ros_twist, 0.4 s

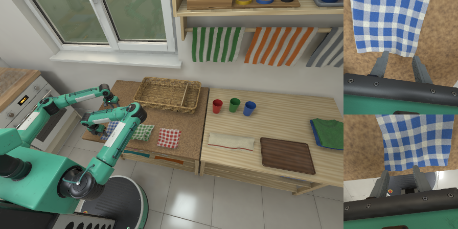R 436 29 52, 0 1 -100, 6 -100 -1, 48. L 697 43 53, 0 -1 -100, -6 100 -1, 48. Base. Camera 31 -718 1038, 55 23 -80, 24 -97 -11

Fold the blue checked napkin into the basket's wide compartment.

right_twist: {linear: {x: 0.016, y: -0.050, z: 0.009}, angular: {x: 0.00, y: -0.02, z: 0.56}}
right_gripper: {position: 0.048}
left_twist: {linear: {x: -0.038, y: 0.012, z: 0.010}, angular: {x: 0.00, y: 0.00, z: 0.58}}
left_gripper: {position: 0.048}
cmd_vel: {linear: {x: 0.000, y: 0.000}, angular: {z: 0.000}}
